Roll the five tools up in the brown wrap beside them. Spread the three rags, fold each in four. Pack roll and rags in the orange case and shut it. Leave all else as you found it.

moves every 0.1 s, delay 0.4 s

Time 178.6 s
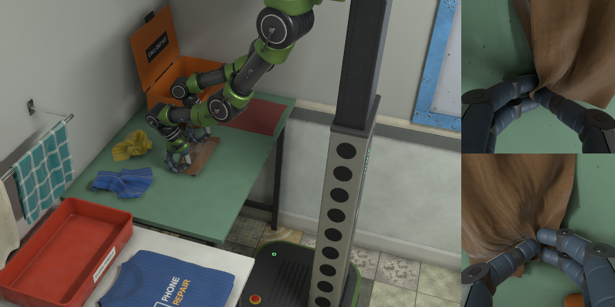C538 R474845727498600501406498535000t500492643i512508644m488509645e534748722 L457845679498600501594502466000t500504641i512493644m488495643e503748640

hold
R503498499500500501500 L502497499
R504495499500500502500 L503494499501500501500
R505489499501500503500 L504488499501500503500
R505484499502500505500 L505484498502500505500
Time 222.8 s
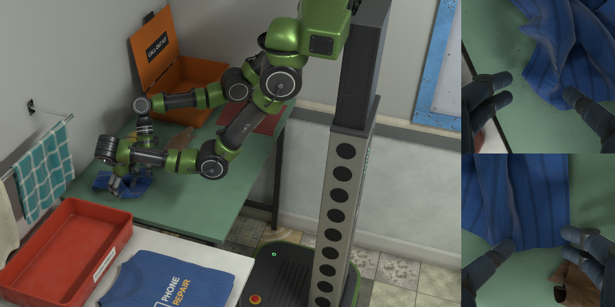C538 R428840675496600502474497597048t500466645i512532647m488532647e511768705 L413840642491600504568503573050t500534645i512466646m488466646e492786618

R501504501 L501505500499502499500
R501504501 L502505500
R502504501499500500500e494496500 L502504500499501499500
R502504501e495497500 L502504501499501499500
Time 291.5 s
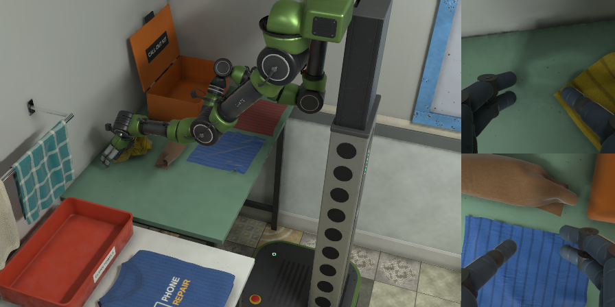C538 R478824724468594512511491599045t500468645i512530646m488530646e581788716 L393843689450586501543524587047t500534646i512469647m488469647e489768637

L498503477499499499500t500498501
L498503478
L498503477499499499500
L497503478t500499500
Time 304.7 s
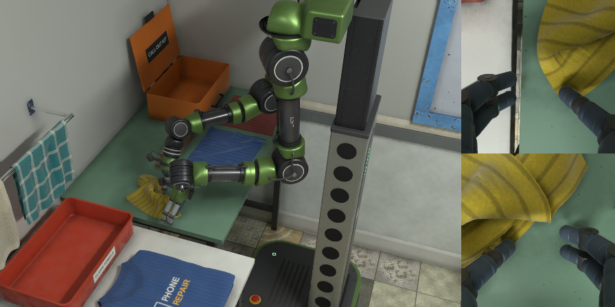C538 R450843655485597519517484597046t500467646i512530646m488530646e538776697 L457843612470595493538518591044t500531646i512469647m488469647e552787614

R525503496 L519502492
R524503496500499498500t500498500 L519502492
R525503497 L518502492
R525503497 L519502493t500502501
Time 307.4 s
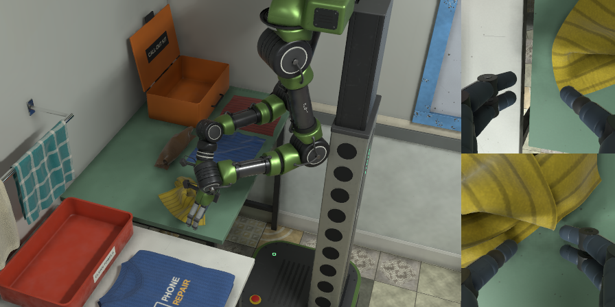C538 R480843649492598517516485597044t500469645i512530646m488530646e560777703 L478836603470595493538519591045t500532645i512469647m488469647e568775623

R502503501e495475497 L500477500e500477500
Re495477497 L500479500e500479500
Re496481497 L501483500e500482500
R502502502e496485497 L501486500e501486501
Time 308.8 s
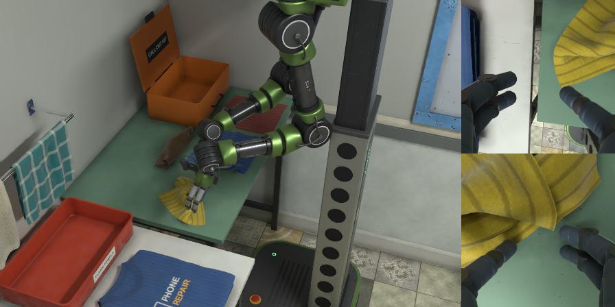C538 R480843649492598517516485598045t500468645i512530646m488530646e556759701 L478819603470595493538519591045t500532645i512469647m488469647e568758623

L469506520499506498500
L468506521499507498500
L468506522499507498500
L468506522499507498500
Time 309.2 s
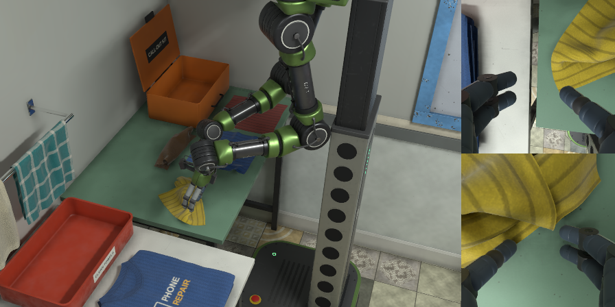C538 R480843649492598517516485598045t500468645i512530646m488530646e556759701 L474820605470595493540519590045t500532645i512469647m488469647e566759621

Rt500496502 L469506522499507498500
L469506521499506498500
L471507520499506499500
R502503501t500495501 L474508518499505499500
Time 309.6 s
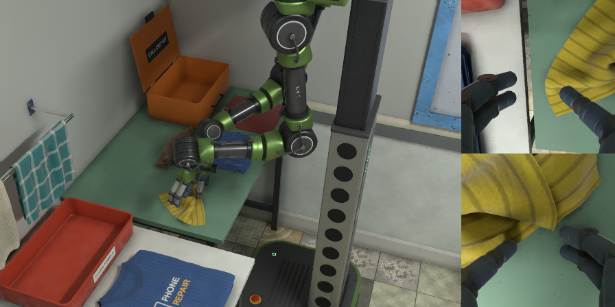C538 R480843649492598517516485598045t500468645i512530646m488530646e556759701 L463822613472596493548520586045t500532645i512469647m488469647e555762615

L479509516499504499500
L483510514500503500500
Rt500495500 L486511513500503501500
L489512511499502501500
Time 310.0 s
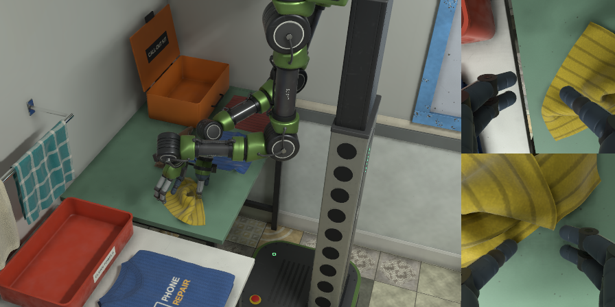C538 R480843649492598517516485598045t500469646i512530646m488530646e557759701 L452825620474596494555520581045t500532645i512469647m488469647e542763613

Rt500494500 L490513510499502501500
L491513510
L491513510499501501500
L492513510499501501500
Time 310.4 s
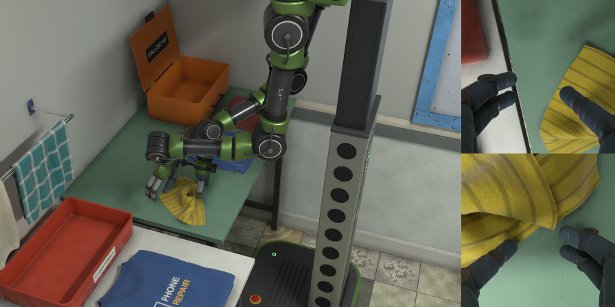C538 R480843649492598516516485598044t500469646i512530646m488530646e557759701 L445829626475597494558520579045t500532645i512469647m488469647e534763613

L493511509499501501500
Rt500495501 L495508506500501501500
L498504504500501501500
L499501502
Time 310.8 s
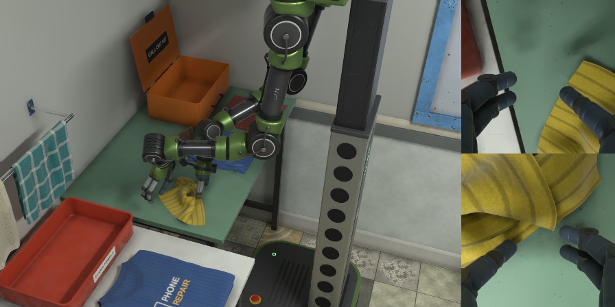C538 R480843649492598517516485598045t500468645i512530646m488530646e557759701 L441834630474596493560522577045t500532645i512469647m488469647e529762614

hold
hold
hold
L502501502
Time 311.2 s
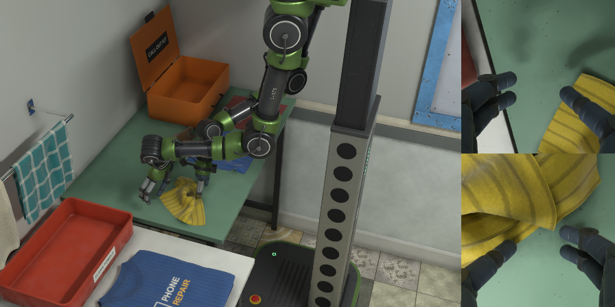C538 R480843649492598517516485598045t500468645i512530646m488530646e557759701 L439837632473596493560523576045t500532645i512469647m488469647e527762614

L504502504500502500500
L506504507499503500500
L507505510499504501500
Rt500495502 L506506510499504501500
L506507509
L505507507500503500500
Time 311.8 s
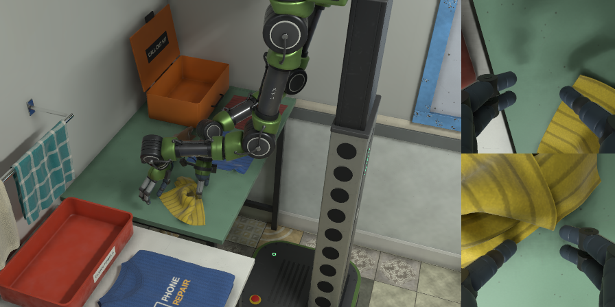C538 R480843649492598517516485598045t500468645i512530646m488530646e557759701 L439838632472596493561523576045t500532645i512469647m488469647e527762614

Rt500495501 L504507504
L502506502
L501505501
L501504501
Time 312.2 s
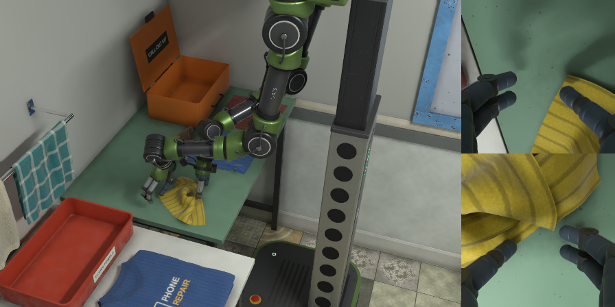C538 R480843649492598517516485598045t500469646i512530646m488530646e557759701 L441840636471596493564524573045t500532645i512469647m488469647e529762614

L501504500
hold
hold
Rt500495500
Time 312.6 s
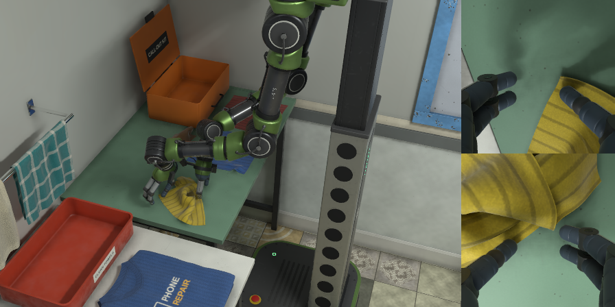C538 R480843649492598517516485598045t500469646i512530646m488530646e557759701 L441843637471596494565524572045t500532645i512469647m488469647e528762615

Lt500501501
Rt500495500
hold
R504503500 L499501498
R507503500 L498501497499501501500t500502501
R510503500 L496502494499503501500
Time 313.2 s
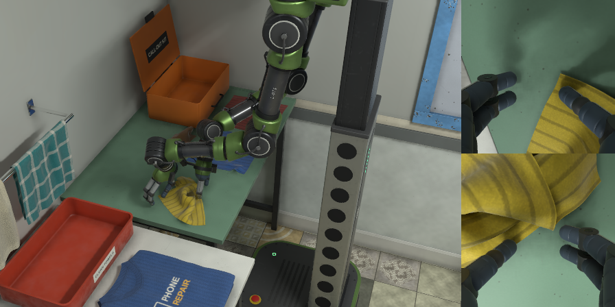C538 R480843649492598517516485598045t500468645i512530646m488530646e556759701 L442843637472596495565523572044t500531645i512469647m488469647e528762615

R513504500501499499500t500496501 L496502492498504501500
R515504499t500497501 L495502491498504500500
R517504499 L495502491498504500500
R517504499501500498500t500498501 L495502491499503500500
R517504500 L495502491499504501500
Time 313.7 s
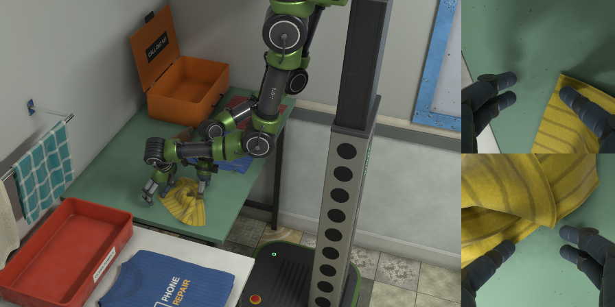C538 R481843649491598517516485598047t500466645i512530646m488530646e557759702 L441843636471596495567524570045t500531646i512469647m488469647e527762615

R517504500t500499501 L495502490499504501500
R517504500 L494502490498504501500
R517504500t500499501 L495502491498504501500
R517504500502500498500 L495502491498504501500
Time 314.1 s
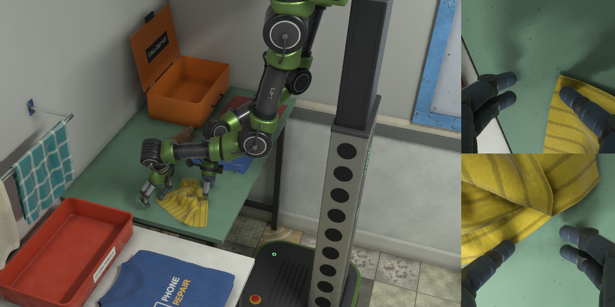C538 R486843648492598516516485598047t500467645i512530646m488530646e561760703 L439843633471596496570524567045t500532646i512469647m488469647e525761615

R516504500 L495502491499504501500
R516504500501499498500t500498501 L495502490499503501500
R517504499t500498501 L495502491498504501500
R517504500 L495502491498504500500
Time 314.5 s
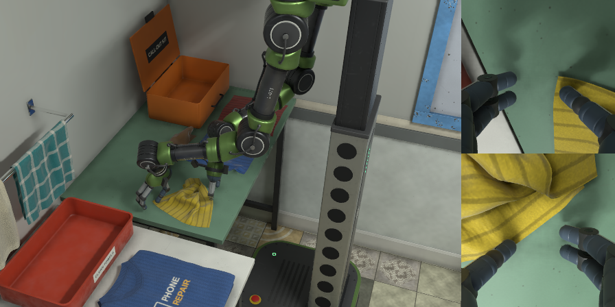C538 R491843647493598516516485598045t500468646i512530646m488530646e564761705 L436843630470595496574525563045t500532646i512469647m488469647e522761614

R517504500501500498500 L495502491498504500500
R516504500 L495502491499504501500
R516504499 L495502491499504501500
R516504500 L495502490498504501500t500501500
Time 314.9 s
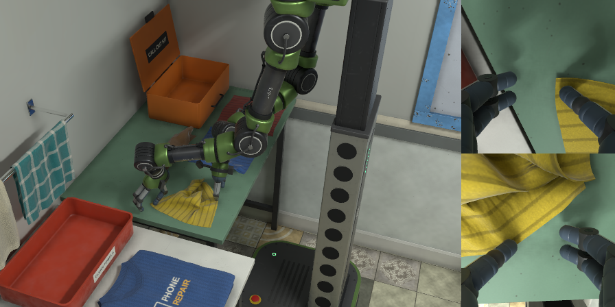C538 R495843646494599516515485598045t500469646i512530646m488530646e566761706 L434842627470595497576526560045t500532646i512469647m488469647e521761614

R515504500 L496502492
R512504501 L497502494499502501500
Rt500497500 L498502496
hold
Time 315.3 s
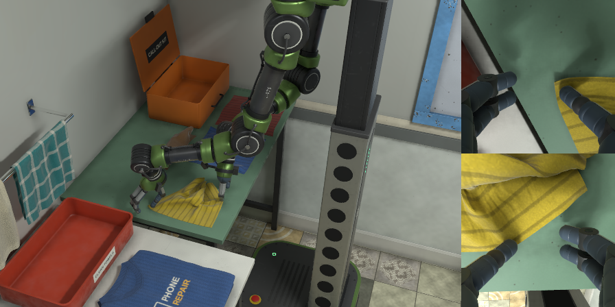C538 R500843646494599516515485598044t500469646i512530646m488530646e570762707 L432842624470595498579527555045t500532646i512469647m488469647e518760613

R504504502
Rt500497501
hold
Lt500501501
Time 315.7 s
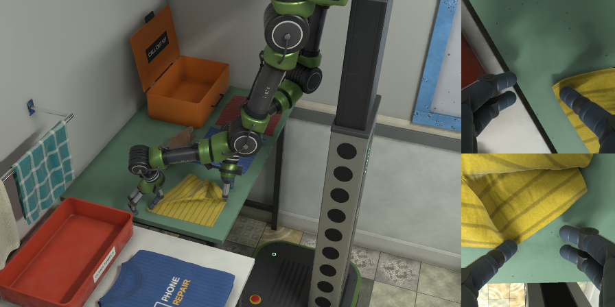C538 R503843645495599516515485598045t500469645i512530646m488530646e571762708 L431842623469595498580527554045t500532645i512469647m488469647e517759613

R503501502
R503498502
R502493503t500497501
R501488504t500498500
R499486506t500501499
R498487509t500502499
R497490514
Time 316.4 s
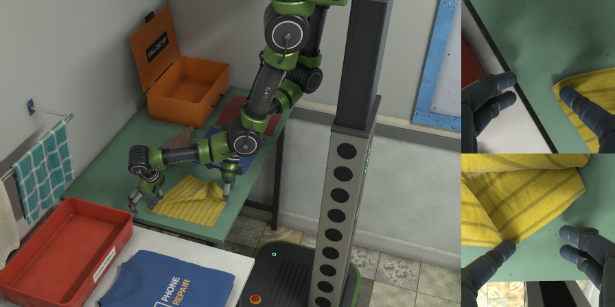C538 R503843646495599516515484598047t500466646i512530646m488530646e571762709 L431842623469595498580527554045t500532646i512469647m488469647e516759613

R496491518t500501500
R494493522t500501500
R493493524
R493494525
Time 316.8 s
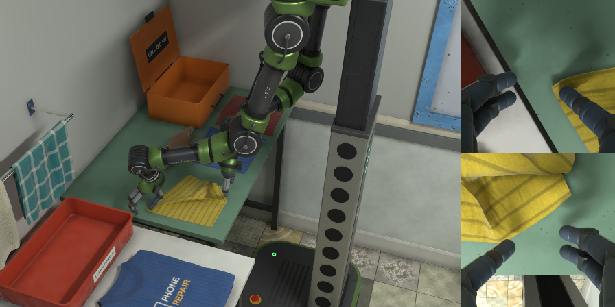C538 R503839648495598517515484598046t500467645i512530646m488530646e573762710 L431842623469595498580527554045t500532646i512469647m488469647e516759613

R494495525
R495495521
R496497516
R498498509
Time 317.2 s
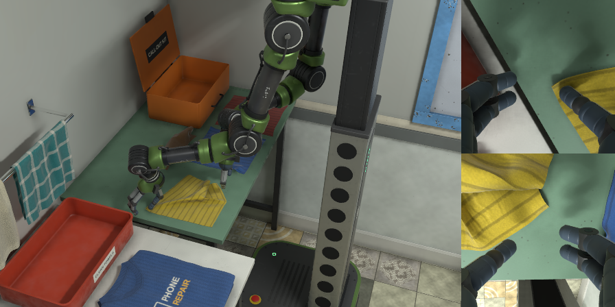C538 R500836656495599517515484598045t500468645i512530646m488530646e575763712 L431842623469595498580527554045t500532646i512469647m488469647e516759613

hold
hold
hold
hold
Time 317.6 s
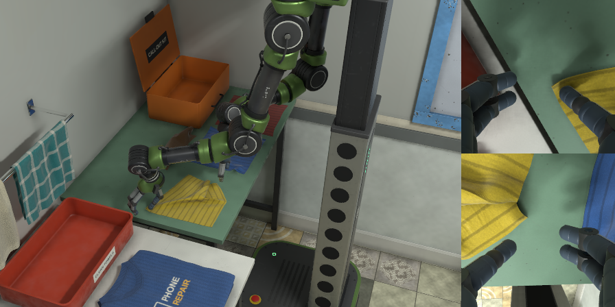C538 R498835663495598517515484598045t500468645i512530646m488530646e577763714 L431842623469595498580527554045t500531646i512469647m488469647e516759613

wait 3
R499502500 Lt500502500
R497504501
R495507503
R494509504
R493511504499500500500
R493511503
